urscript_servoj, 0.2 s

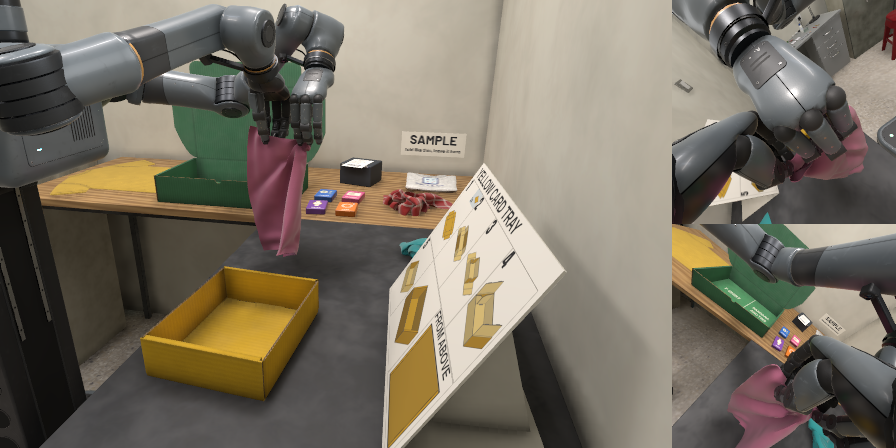R joints 82 43 -57 103 101 -68 -12, 515 85 282, -1 0 -100, 4 100 0, 0, tips 17 39 122, 24 56 124, 6 56 125, -13 52 121. L joints 64 43 -30 89 98 -93 -37, 595 85 283, 0 0 -100, 2 100 0, 0, tips 18 -40 122, 24 -54 125, 6 -53 123, -13 -50 121. Torso joints 633. Base. Camera 803 -809 444, -15 92 -35, 99 16 1
servoj([1.4248, 0.7444, -0.9896, 1.7899, 1.7616, -1.1784, -0.2079]) # right
rq_move(254) # right
set_thumb([0.017, 0.039, 0.122]) # right
set_index([0.024, 0.056, 0.124]) # right
set_middle([0.006, 0.056, 0.125]) # right
set_ring([-0.013, 0.052, 0.121]) # right
servoj([1.1194, 0.7548, -0.5257, 1.5526, 1.7092, -1.6171, -0.6500]) # left
rq_move(255) # left
set_thumb([0.018, -0.040, 0.122]) # left
set_index([0.024, -0.054, 0.125]) # left
set_middle([0.006, -0.053, 0.123]) # left
set_ring([-0.013, -0.050, 0.121]) # left
set_torso([0.633])
set_base([0.000, 0.000, 0.0000])

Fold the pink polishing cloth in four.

servoj([1.3907, 0.7673, -0.9925, 1.8045, 1.7547, -1.1693, -0.2332]) # right
rq_move(255) # right
set_thumb([0.018, 0.046, 0.120]) # right
set_index([0.024, 0.052, 0.123]) # right
set_middle([0.006, 0.053, 0.123]) # right
set_ring([-0.013, 0.051, 0.121]) # right
servoj([1.1118, 0.7282, -0.5475, 1.5454, 1.6829, -1.5902, -0.6541]) # left
set_thumb([0.018, -0.046, 0.120]) # left
set_index([0.023, -0.047, 0.122]) # left
set_base([0.000, 0.000, 0.0001])
